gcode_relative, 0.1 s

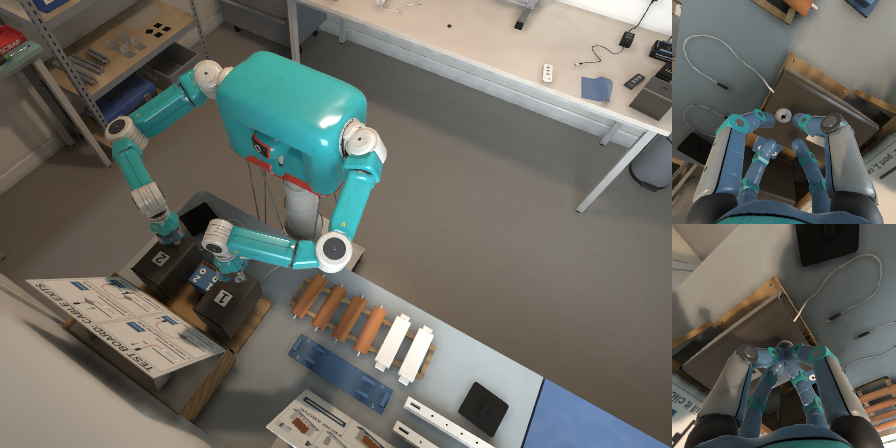R 464 -164 194, 0 0 -100, -18 98 0, 1, tips 0 -7 120, 7 0 119, 0 7 119, -7 0 119. L 467 90 218, -1 0 -100, 28 96 0, 30, tips 0 22 123, 22 0 123, 0 -22 123, -22 0 123. Base. Camera 773 596 1337, -46 -26 -85, -51 86 2

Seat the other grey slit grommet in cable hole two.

T1 G91 G1 X0.0 Y0.0 Z-3.8 A0.0 B0.0 C0.0 S11.9
T2 G91 G1 X0.0 Y0.0 Z0.0 A0.0 B0.0 C0.0 S30.3
